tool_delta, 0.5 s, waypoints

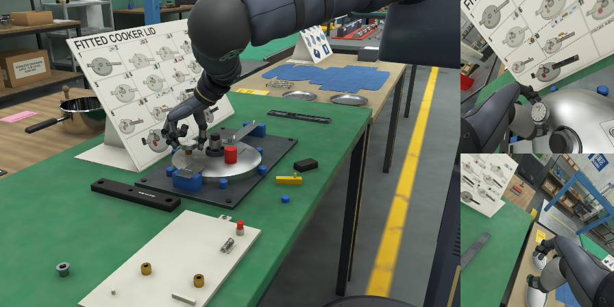R 375 145 1499, 0 100 0, -82 0 58, 40, tips 15 19 124, 24 75 125, 6 74 125, -10 40 66, -21 39 60. L -109 385 961, 0 100 1, 96 0 -27, 48, tips 15 -15 125, 24 -79 126, 7 -78 125, -10 -40 66, -22 -39 59. Camera 457, 0 39 92, 100 1 0

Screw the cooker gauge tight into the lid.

R500500500500500500501t500500500r500500499l500500500 L500500500501499377501t500500500i500500500m500500500r500500500l500500500
